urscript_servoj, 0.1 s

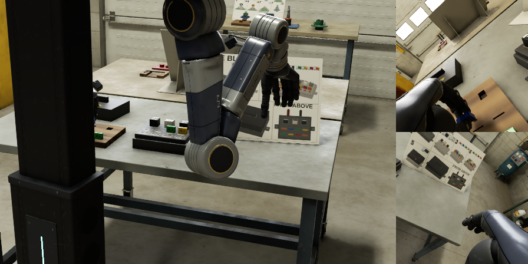R joints 95 14 -60 137 32 -106 -13, 334 -308 263, 0 0 -100, 100 0 0, 96, tips 15 -12 123, 21 106 124, 4 106 125, -13 107 122, -28 104 102. L joints 17 4 12 90 19 -49 -27, 492 366 74, 19 4 -98, -97 -17 -19, 4, tips 15 -36 124, 23 -55 125, 6 -55 125, -10 -40 61, -21 -40 55. Torso joints 747. Base. Camera -966 -728 680, 85 41 -34, 44 -90 3
servoj([1.6623, 0.2407, -1.0502, 2.3825, 0.5594, -1.8544, -0.2233]) # right
rq_move(0) # right
set_thumb([0.015, -0.012, 0.123]) # right
set_index([0.021, 0.106, 0.124]) # right
set_middle([0.004, 0.106, 0.125]) # right
set_ring([-0.013, 0.107, 0.122]) # right
set_little([-0.028, 0.104, 0.102]) # right
servoj([0.3052, 0.0625, 0.2121, 1.5757, 0.3238, -0.8548, -0.4664]) # left
rq_move(244) # left
set_thumb([0.015, -0.036, 0.124]) # left
set_index([0.023, -0.055, 0.125]) # left
set_middle([0.006, -0.055, 0.125]) # left
set_ring([-0.010, -0.040, 0.061]) # left
set_little([-0.021, -0.040, 0.055]) # left
set_torso([0.747])
set_base([0.000, 0.000, 0.0000])

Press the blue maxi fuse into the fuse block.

servoj([0.2518, 0.0650, 0.1729, 1.6519, 0.2253, -0.9117, -0.3225]) # left
rq_move(255) # left
set_thumb([0.017, -0.051, 0.119]) # left
set_index([0.022, -0.048, 0.123]) # left
set_middle([0.005, -0.048, 0.121]) # left
set_ring([-0.010, -0.040, 0.058]) # left
set_little([-0.021, -0.040, 0.053]) # left
